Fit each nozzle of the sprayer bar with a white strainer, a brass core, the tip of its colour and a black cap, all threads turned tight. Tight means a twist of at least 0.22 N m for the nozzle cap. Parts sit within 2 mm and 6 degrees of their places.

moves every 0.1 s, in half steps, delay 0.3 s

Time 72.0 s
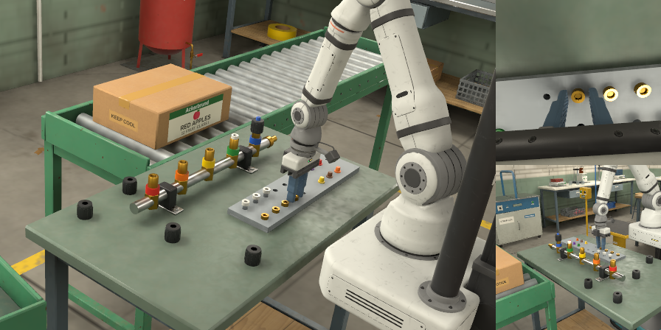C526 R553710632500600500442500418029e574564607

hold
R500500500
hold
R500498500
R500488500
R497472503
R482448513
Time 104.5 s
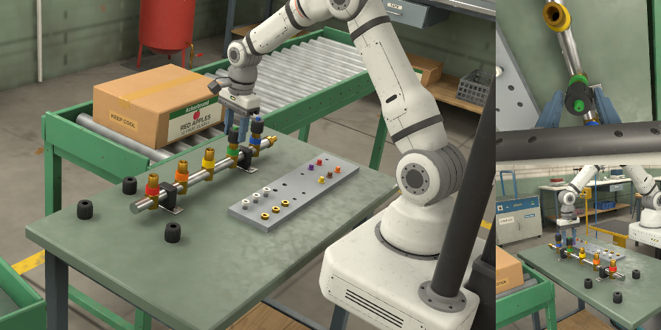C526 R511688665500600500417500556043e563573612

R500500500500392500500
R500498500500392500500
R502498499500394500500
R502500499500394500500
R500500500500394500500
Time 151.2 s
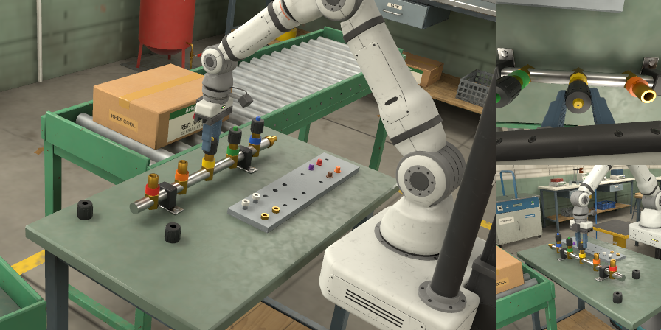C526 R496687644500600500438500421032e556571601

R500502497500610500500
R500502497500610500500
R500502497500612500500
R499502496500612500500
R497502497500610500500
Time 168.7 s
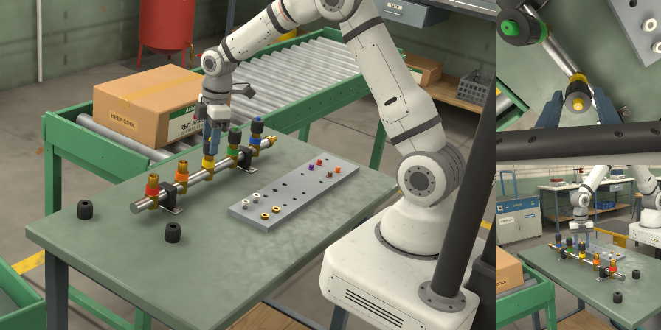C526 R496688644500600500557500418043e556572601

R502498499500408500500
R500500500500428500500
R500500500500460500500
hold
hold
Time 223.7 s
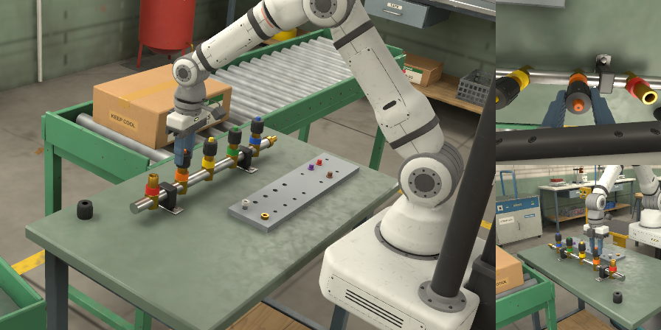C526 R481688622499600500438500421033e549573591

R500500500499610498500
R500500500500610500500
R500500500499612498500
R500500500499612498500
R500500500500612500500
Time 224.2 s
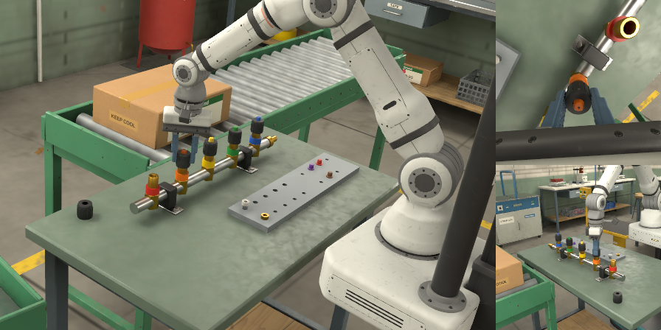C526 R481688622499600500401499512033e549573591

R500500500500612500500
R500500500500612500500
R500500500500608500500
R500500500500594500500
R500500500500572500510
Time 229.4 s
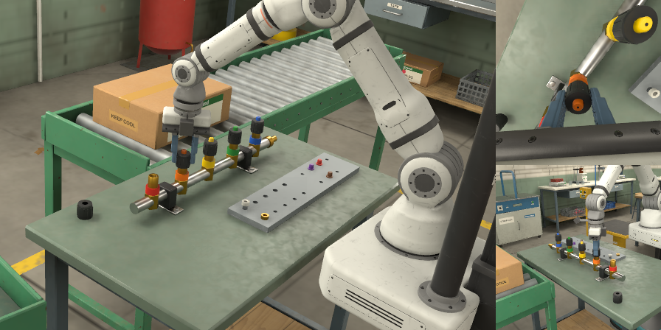C526 R481688622500600500600500493033e548573591

R500500500500606500500
R500500500500606500500
R500500500502606499500
R500500500502606499500
R502500499502606499500
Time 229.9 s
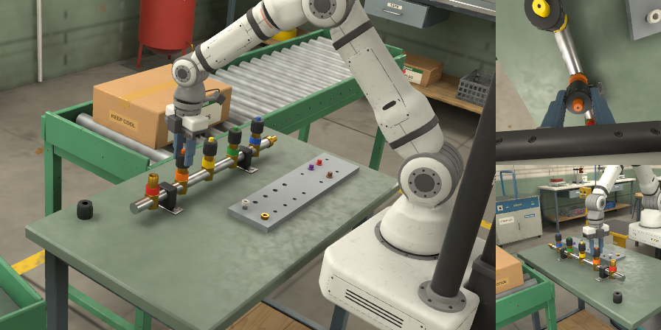C526 R481688622500600500551500414033e549573591

R502500499502606499500
R502500499502606499500
R502500499502606499500
R502500499502606499500
R502500499500604500500
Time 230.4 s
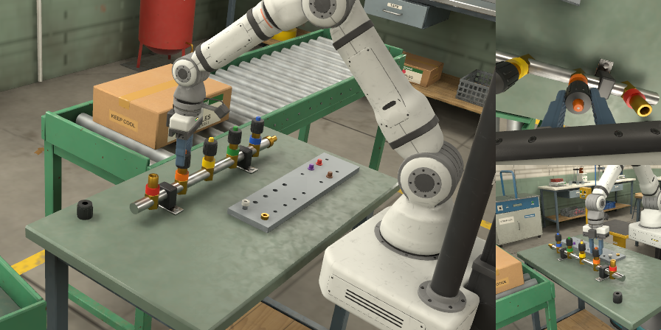C526 R481688622500600500457500410033e549573591

R502500499500592500500
R500500497499578498500
R500500497499562498500
R500500497499546498500
R500500497499538498500
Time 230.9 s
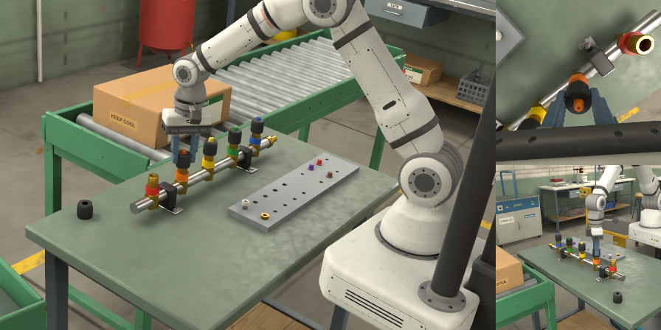C526 R481688622499600500402499479033e549573591

R500500497499536498500
R500500497499534498500
R500500497499534498500
R500500497499536498500
R500500497499536498500
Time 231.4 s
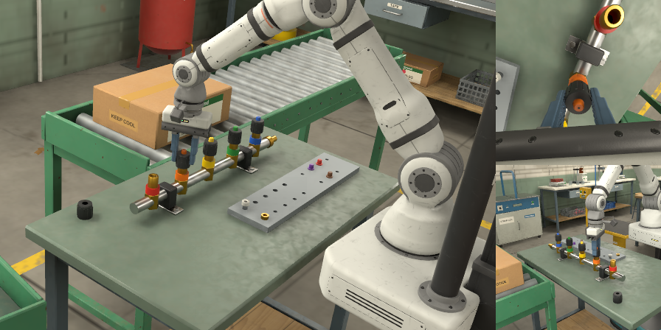C526 R481688622499600500402499520033e549573591

R500500497499534498500
R500500497499534498500
R499500498499534498500
R499500498499536498500
R499500498499536498500
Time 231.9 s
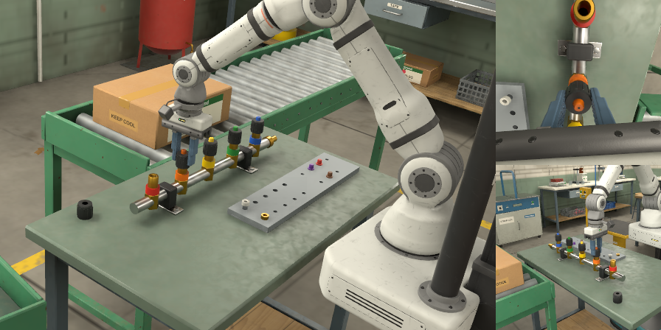C526 R481688622499600500413499550033e549573591

R499500498499534498500
R499500498499534498500
R500500500500494500500
hold
hold
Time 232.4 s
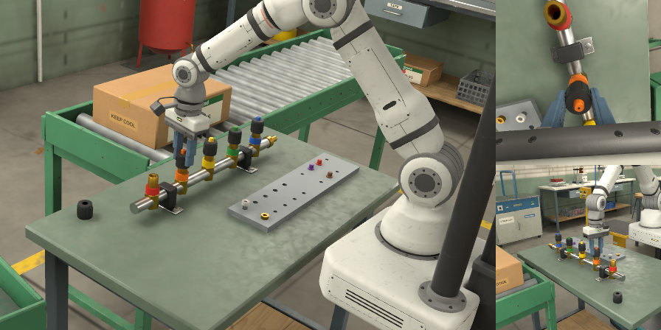C526 R481688622500600500433500574033e548573591

hold
hold
R501500502500498500512
hold
hold
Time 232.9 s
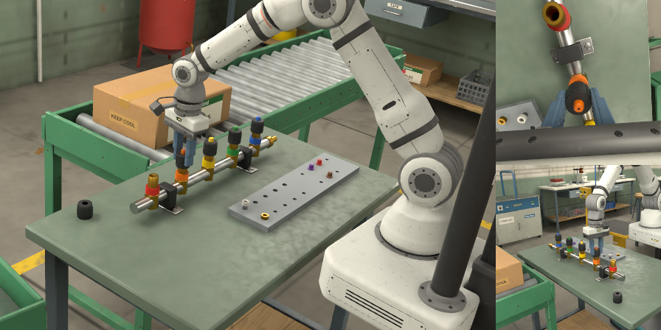C526 R481689622500600500430500571032e548573591

hold
hold
hold
R500492500500496500500
R500454500500484500500
R503418497500470500486
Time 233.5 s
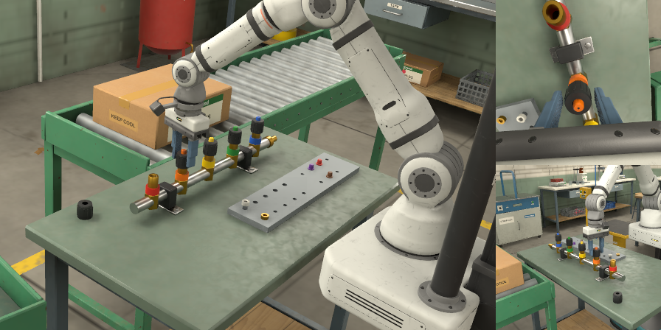C526 R481689622500600500429500571044e548573591

R520426493500462500500
R540460491500460500500
R563498487500460500500
R582524481500460500500
R591540479500462500500
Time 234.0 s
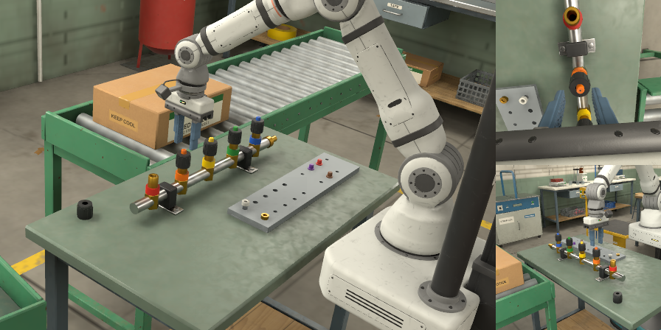C526 R484675621500600500415500553030e557566588

R589550480500462500500
R585558482500462500500
R581564483500460497500
R571566483500460497500
R560568487500462500500
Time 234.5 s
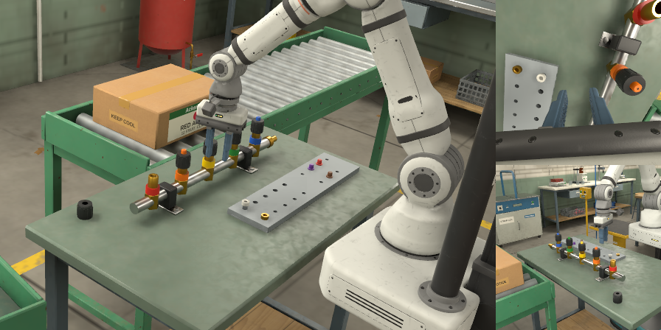C526 R506684617499600500402499519030e566560586

R540556491500462500500
R520542496500464500500
R506522498500476500500
R503506500
hold
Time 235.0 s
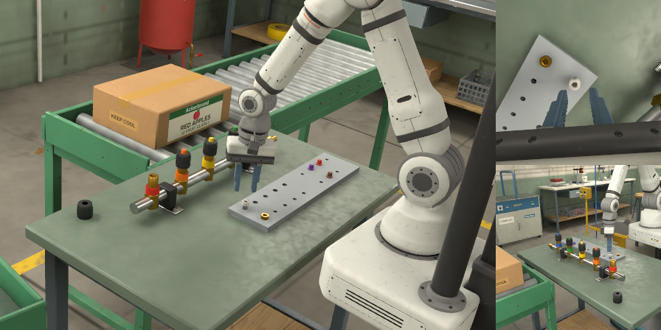C526 R522700613500600500402500483030e563562590

hold
R499510498
R500520497499500498500
R502522499
R500518500
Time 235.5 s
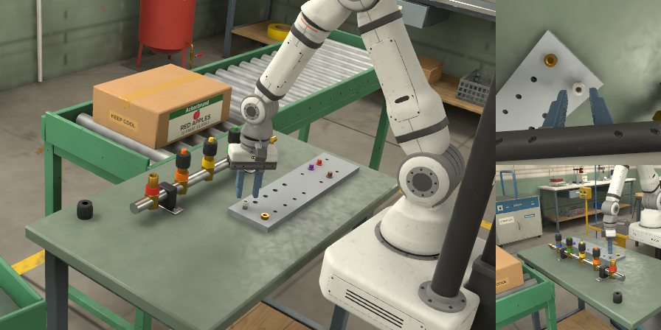C526 R522702613499600500403500476030e562563590

R500512500
R500506500
hold
hold
R500500500500500500482
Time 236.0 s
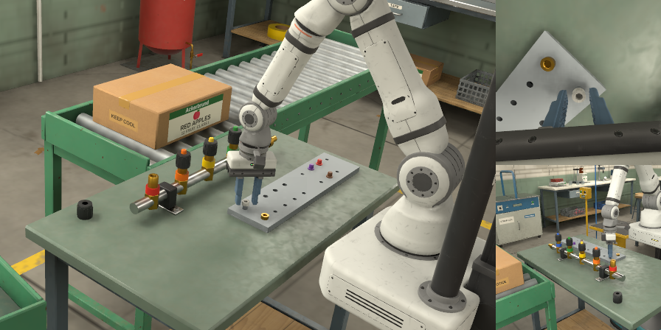C526 R522707613500600500403500476030e559566592

hold
hold
hold
R500496500
R500478500500490500500
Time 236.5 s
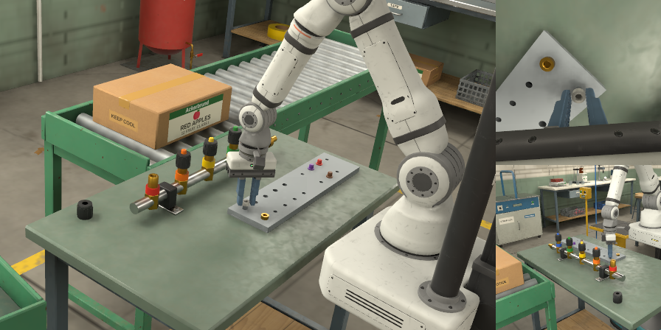C526 R522707613500600500403500476019e559566592

R497458500500480500500
R482446495500478500500
R461444492500476500500
R437446486500476500500
R423448482500476500500
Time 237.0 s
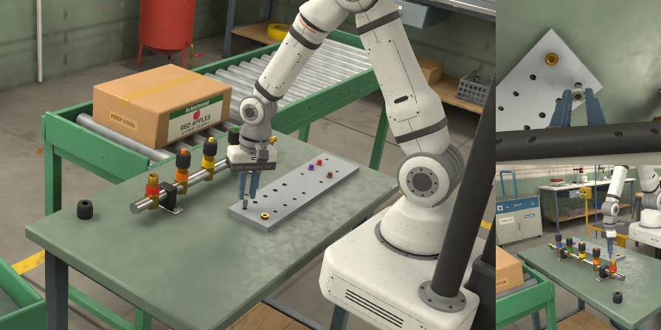C526 R521700613500600500406500465018e563562589

R413452480500476500500
R411456480500476500500
R409462481500478500500
R408464480500476500500
R408468480498476501500
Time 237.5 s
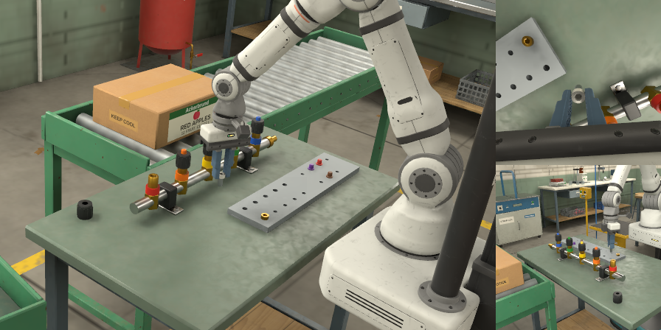C526 R500686608501600500417501445018e561562583

R408472480498476501500
R411480480500476500500
R416488480500476500500
R437502486500476503500
R464512492500478503500
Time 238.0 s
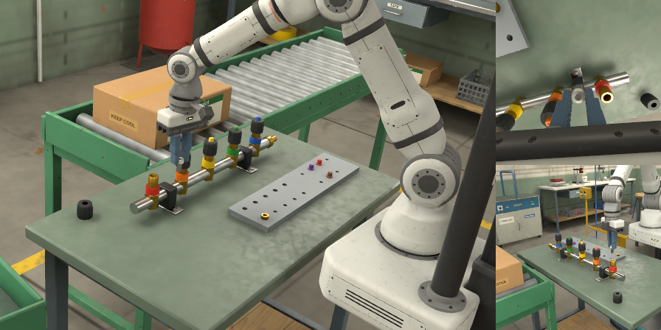C526 R475678603501600500431501428018e550569581

R485510498
R496504498500496500500
hold
hold
hold
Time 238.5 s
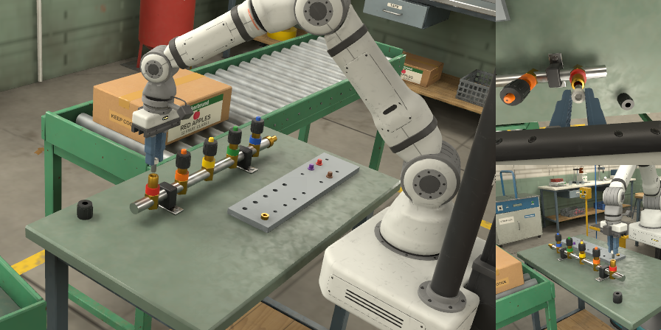C526 R466680601500600500442500418018e544574580

R501504502
R501506502
R501510502
R502510499
R502512499
R500512500
R500512500
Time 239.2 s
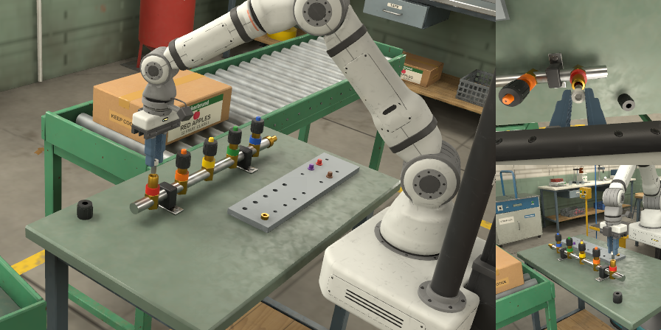C526 R466681601500600500442500418018e543575581

R500510500
R502510499
R500510500
R500510500
R500510500
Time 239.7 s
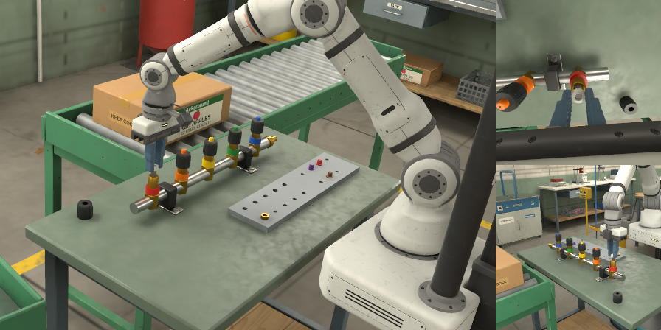C526 R466685601500600500442500418018e542576581

R502512499
R500512500
R500512500
R500510500
R500512500
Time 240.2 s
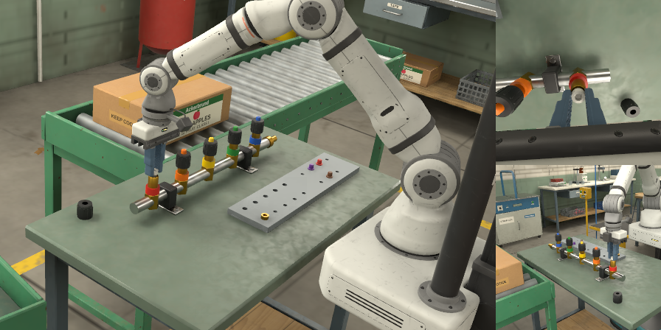C526 R466688601500600500442500418018e541577581

R500500500
hold
hold
hold
hold
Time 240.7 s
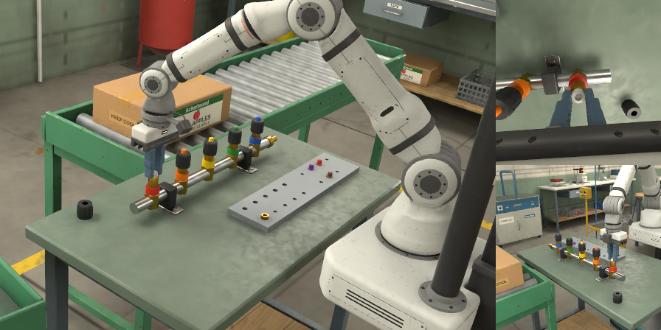C526 R466688601500600500442500418018e540577581

hold
R500500500500500500511
hold
hold
hold
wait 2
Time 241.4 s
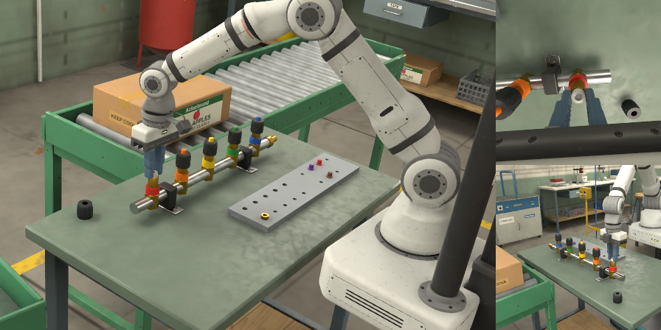C526 R466688601500600500442500418029e540577581

R500492500
R500480500
R511470501
R533470501
R558476502
R582492506
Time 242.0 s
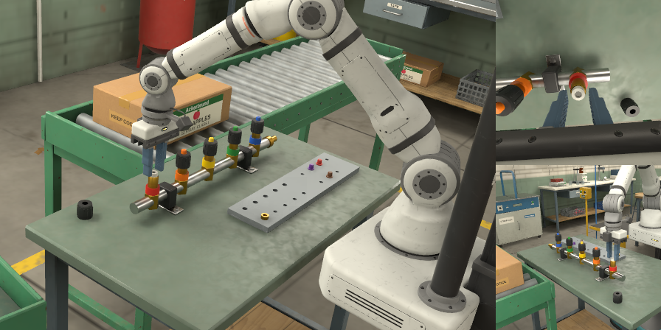C526 R467685601500600500442500418029e542575581

R596506506
R600514505
R599520504
R600526505
R597528505
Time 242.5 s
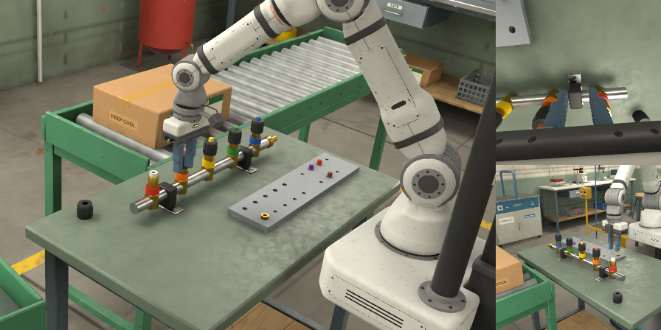C526 R488684602500600500442500418029e556564580

R597530505
R596534504
R595540505
R590542506
R582546506
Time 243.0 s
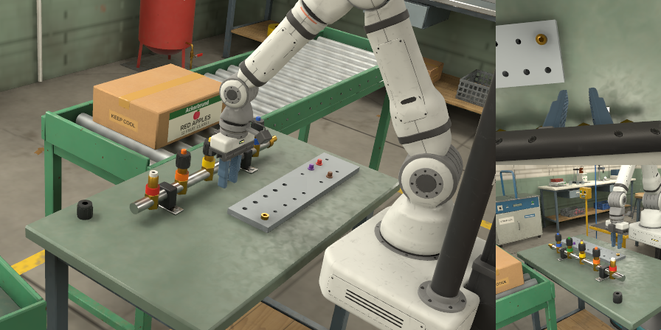C526 R515692603500600500442500418029e566559581

R565546504
R541540501
R521528500
R508514501
hold
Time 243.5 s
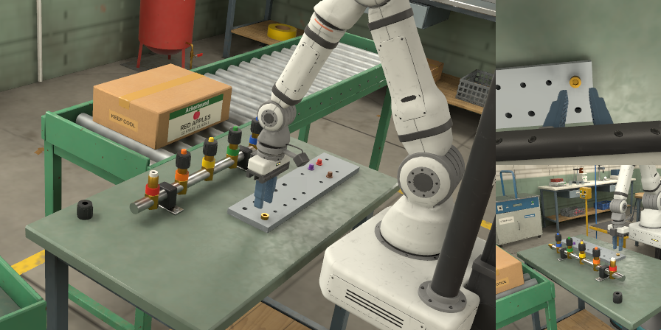C526 R534703604500600500442500418029e567559586

hold
hold
R497508500
R496518498
R496522498
R499518498
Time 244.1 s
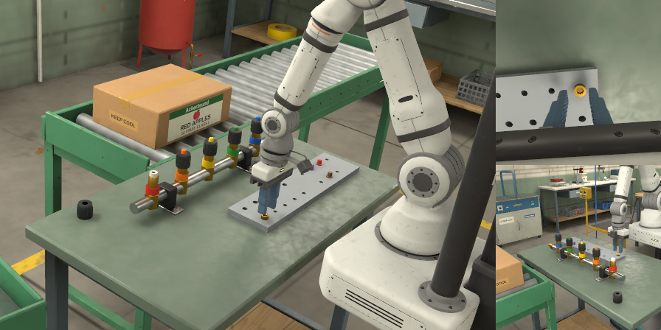C526 R534706604500600500442500418029e565561588

R500512500
R500508500
hold
hold
R500500500500500500483
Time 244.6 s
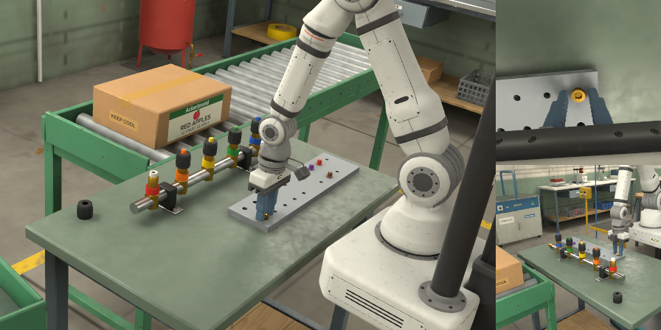C526 R534710604500600500442500418029e561563589

hold
hold
hold
hold
hold
R502496499
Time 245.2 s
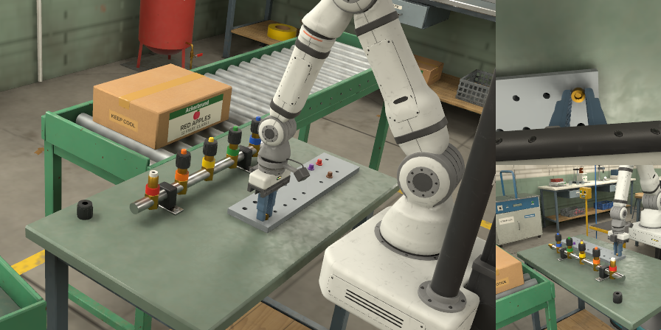C526 R534710604500600500442500418018e561564590

R502486499
R497474500
R480458499
R460446497
R438444496
R419446496
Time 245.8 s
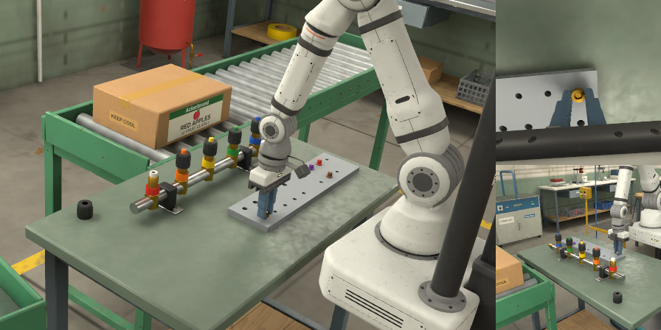C526 R533706604500600500442500418018e565561587

R411452495
R408456495
R408460495
R405462495
R405466495
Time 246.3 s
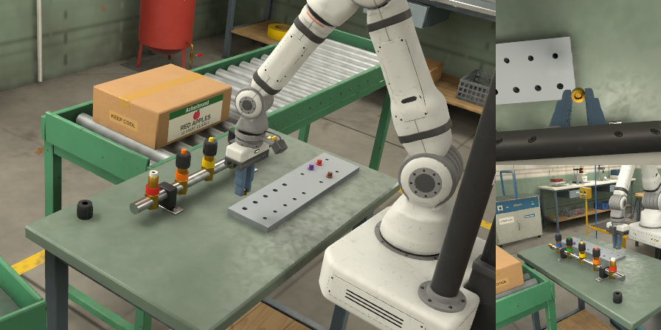C526 R514692603501600500442501418018e565559581

R405470495
R403474495
R403476495
R405484495
R414494496
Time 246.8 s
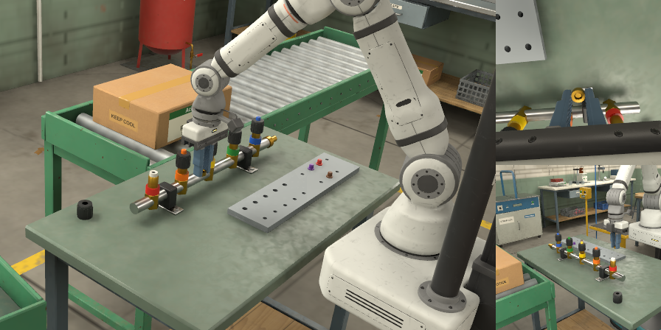C526 R489683602501600500442501418018e555565580

R439508497
R465516499
R486512499
hold
hold
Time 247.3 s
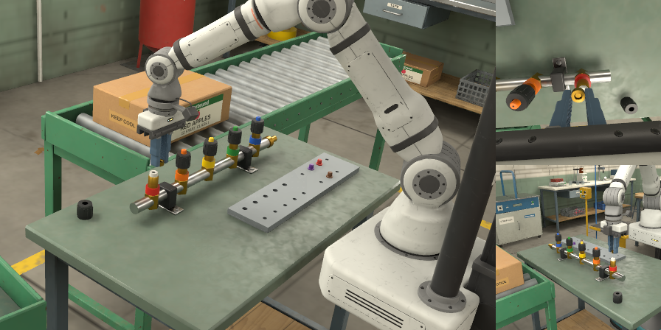C526 R467682601501600500442501418018e543574581

R500500500
hold
R500504500
R500506500
R500508500
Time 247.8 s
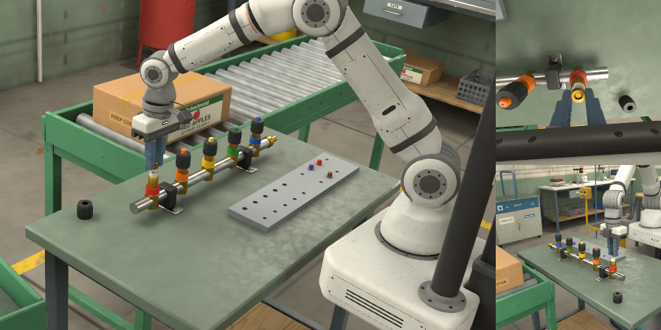C526 R466683601500600500442500418018e542575581

R500510500
R500512500
R500512500
R500510500
R502510499
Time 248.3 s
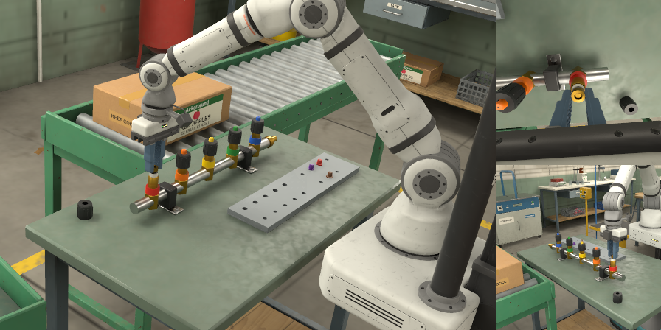C526 R466685601500600500442500418018e541576581

hold
R500500500
hold
hold
hold
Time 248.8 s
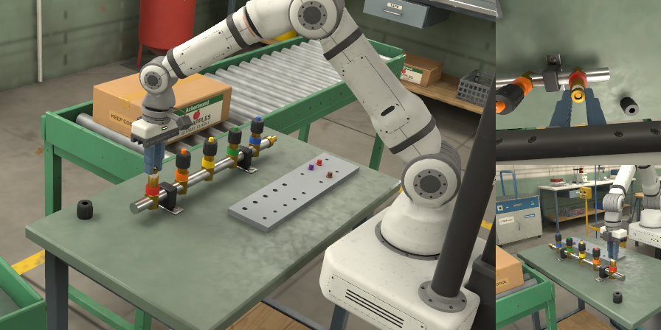C526 R466686601500600500442500418018e541576581

hold
hold
R502500499500500500510
hold
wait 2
R501494502
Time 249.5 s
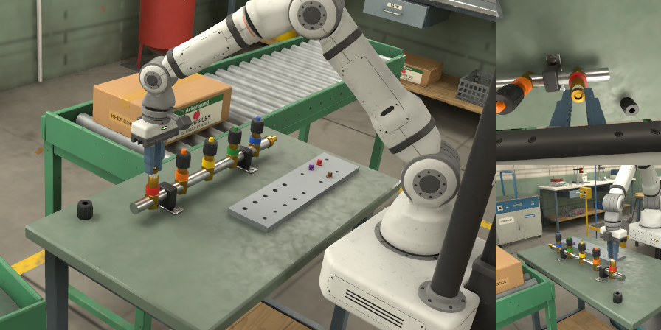C526 R466686601500600500442500418023e541576581

R501482502
R509468508
R527458522
R551460540
R571470557
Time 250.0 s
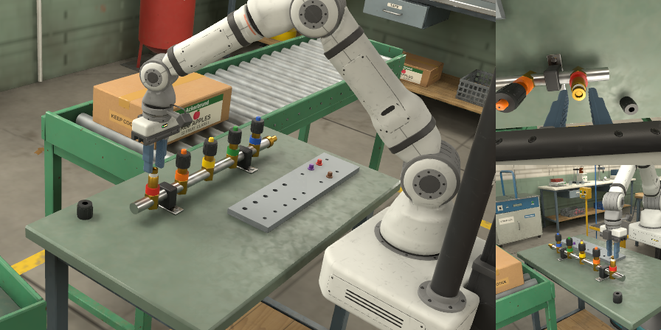C526 R467683601500600500442500418028e543575581

R585484567
R587494570
R587500570500500500500
R587504570
R589506571
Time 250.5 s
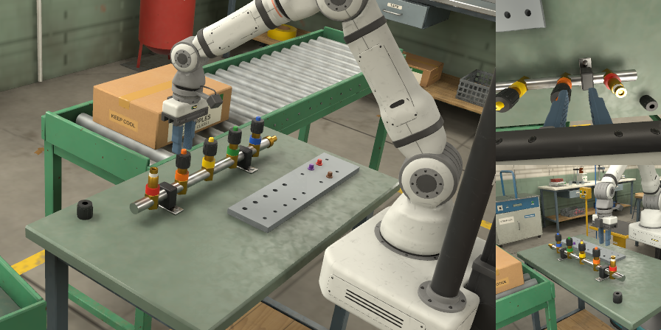C526 R485676616500600500442500418028e556565586

R589508571
R587512570
R587514570
R587514570
R587516570
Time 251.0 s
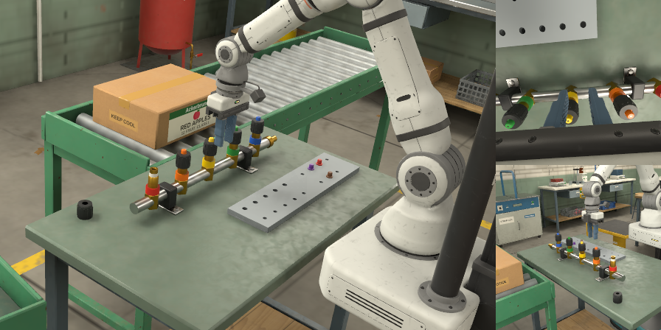C526 R509678635500600500442499418028e568561593

R586518568
R586520568
R586522568
R586524568
R586526568
